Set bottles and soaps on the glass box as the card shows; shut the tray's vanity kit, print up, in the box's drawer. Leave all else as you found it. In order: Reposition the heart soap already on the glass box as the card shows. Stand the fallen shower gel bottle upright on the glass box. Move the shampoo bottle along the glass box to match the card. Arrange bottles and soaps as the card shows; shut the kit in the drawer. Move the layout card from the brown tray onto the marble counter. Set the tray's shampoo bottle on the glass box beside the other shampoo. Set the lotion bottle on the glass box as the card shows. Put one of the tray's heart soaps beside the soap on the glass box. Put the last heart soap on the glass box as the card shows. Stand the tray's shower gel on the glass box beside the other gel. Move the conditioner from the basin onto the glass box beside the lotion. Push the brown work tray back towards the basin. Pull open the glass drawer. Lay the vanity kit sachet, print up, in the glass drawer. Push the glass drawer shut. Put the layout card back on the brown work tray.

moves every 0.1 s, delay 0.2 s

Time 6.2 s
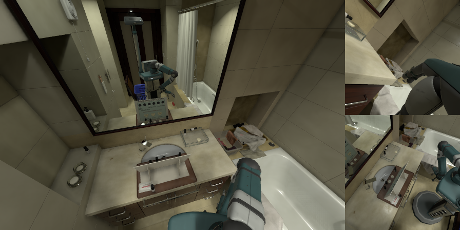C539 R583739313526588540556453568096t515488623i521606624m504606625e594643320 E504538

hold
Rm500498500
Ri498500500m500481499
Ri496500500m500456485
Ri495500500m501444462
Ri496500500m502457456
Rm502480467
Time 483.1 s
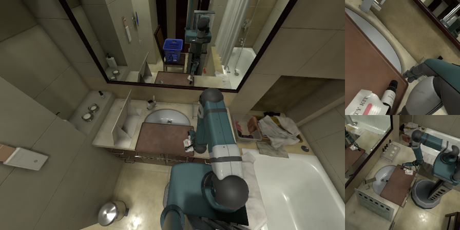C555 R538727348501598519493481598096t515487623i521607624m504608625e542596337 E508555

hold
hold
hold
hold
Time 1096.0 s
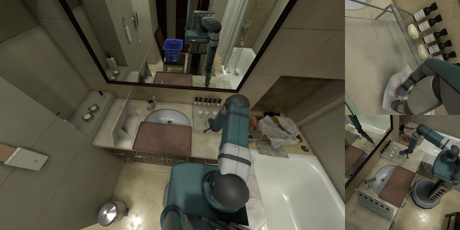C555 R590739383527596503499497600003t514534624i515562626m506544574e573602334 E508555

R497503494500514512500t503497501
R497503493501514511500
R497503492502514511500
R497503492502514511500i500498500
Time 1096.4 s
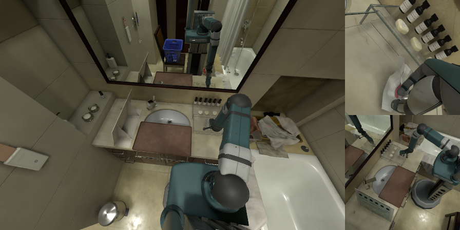C555 R588739381511599500519497598003t515534624i515561626m506544574e574601333 E508555

R497503492503514511500t502497501
R497503492503514510500i500498499
R497504492502513509500
R497503494502511508500t500496500i500502499
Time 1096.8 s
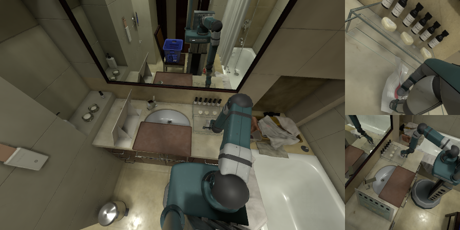C555 R587739378497600504539497592004t517532625i515560626m506544574e575600333 E508555

R498501496501507506500t500495500i500503500
R499497497500504503500t499495499i500504500
R503490497500503501500t499497500
R507483498t498500500
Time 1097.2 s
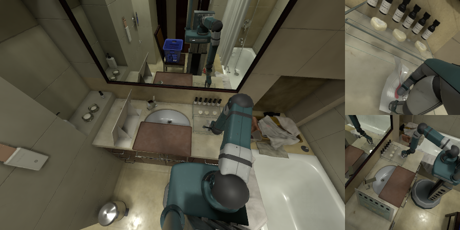C555 R586738377490599507549499587009t517529625i516562625m506544575e575600332 E508555

R510477499500502500500t499505499i500498500m500500499
R511475499500503500500t500511497i501492498m500500497
R511477499t500504499i499500500m500500499
R509481499500502500500t500507499i500496499m500500499
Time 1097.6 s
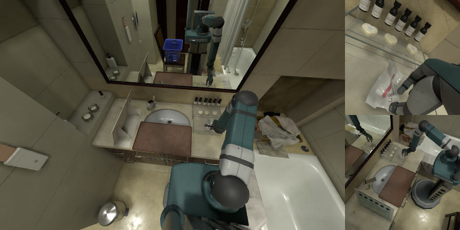C555 R589729376490599508552499585005t515532624i516561625m506544573e577592330 E508555

R505489499t500497501i500502501m500500502
Rt500503499i501495499m500500499
Rt499494501i499504501m500500501
Ri499504501
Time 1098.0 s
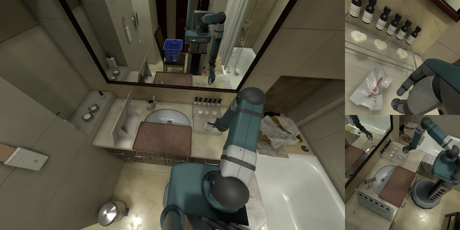C555 R592724376490599508554499584001t516535623i516558624m506544573e577587328 E508555

hold
Rt500498501
R498501497501499499500t500502500i500499500
R494502491504498497500t501507499i501494499m500500498
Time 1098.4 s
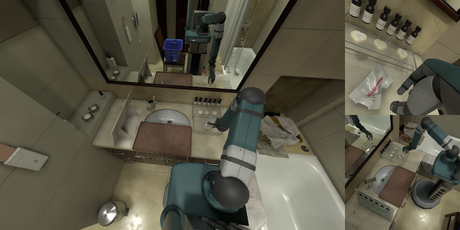C555 R592724376490599508554499584008t515530624i515563625m506544574e577587328 E508555

R487504481508496494500t500503500i500498500m499500500
R480505470512493489500t500499500i500501500m500500501
R475507463516491486500
R473508459518490484500
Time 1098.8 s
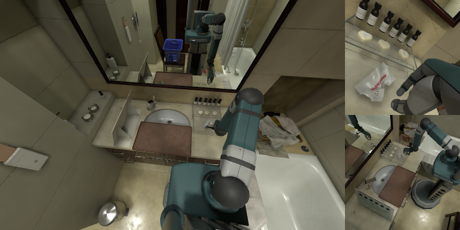C555 R587726369498598518548485587002t515534624i516560625m506544574e577590329 E508555

R475511463516492486500
R481518474512494489500
R488521489508496493500
R495519502504498497500
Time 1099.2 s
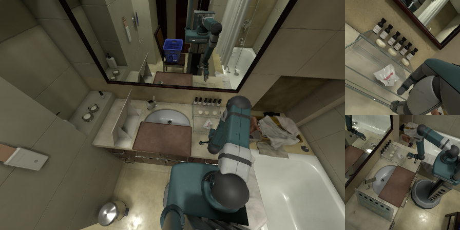C555 R578730355513591540532458585006t515532624i516562625m506544575e575610334 E508555

R499513511501499499500
R501506515500499500500
R502501519500499500500
R503499525500499500500
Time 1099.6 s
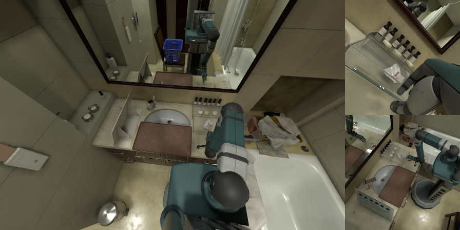C555 R577736358515589543528454584005t515532624i516560625m506544575e573617335 E508555

R504500531500499500500i499505502
R504500533500499500500i499506502
R503500532500499500500i499507502
R504499532500498500500i499508502
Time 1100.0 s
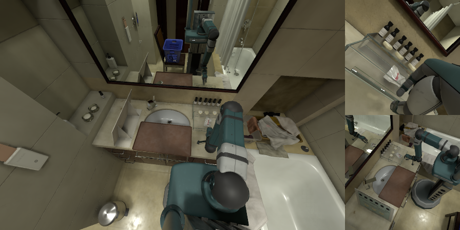C555 R579736369514589544527454585004t515532624i516558625m506544575e572615335 E508555

R504499533
R504499534i498509502
R503499531500499500500i498509502
R503499527500499500500i498510501
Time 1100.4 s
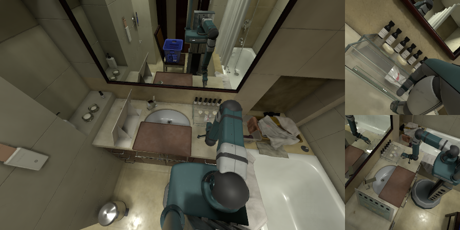C555 R580736382513589544525454585005t515532624i516559625m506544575e570614336 E508555

R503499522
R502499517
R502499513i498509501
R501499511500500500500
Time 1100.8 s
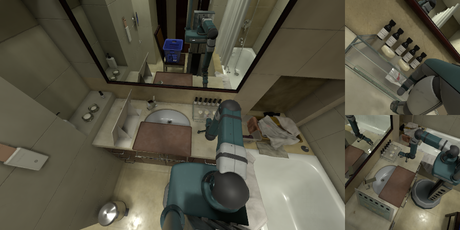C555 R581736391512589544524455586006t515532624i515562625m506544575e569614336 E508555

R501499510
R501499508
R501499506i498508502
R501499506
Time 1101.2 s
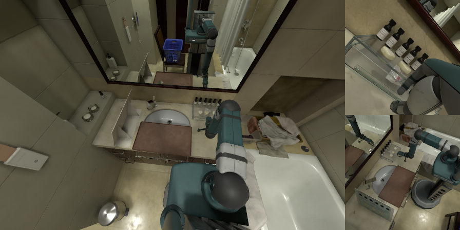C555 R581736394512589543524455586006t515532624i515563625m506544575e569614336 E508555

R501499506i499508502
R501499506500500500500
R501499506i499507501
R501499505
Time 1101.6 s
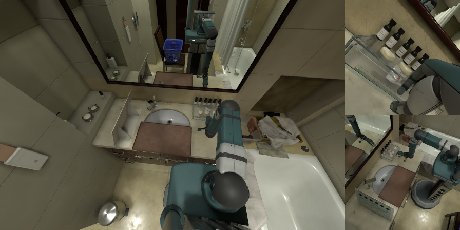C555 R581736396512589543524455586006t515532624i515562626m506544575e569614336 E508555

hold
hold
R499495496
R497490489i498510502
R489484481500498499500i499508501
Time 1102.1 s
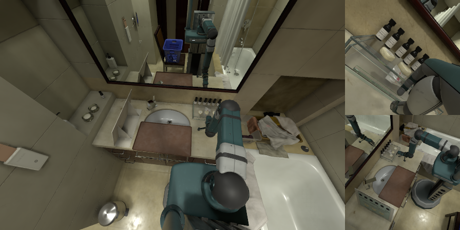C555 R581735395512589544524455586007t515532624i515563626m506544575e569613336 E508555

R479480477499496498500i500499500
R465478484498492497500i501494499
R455479493498489496500i501493499
R450480498498487495500
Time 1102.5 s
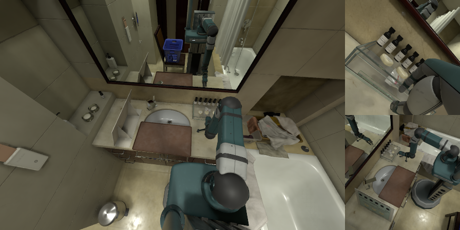C555 R573727388512589543517455588009t515531624i515568627m507544575e564604337 E508555

R449480498498486495500t500493500i500504499
R448480498498486495500t500489500i500509499
R448480499498486495500
R448480499498486495500i500506500
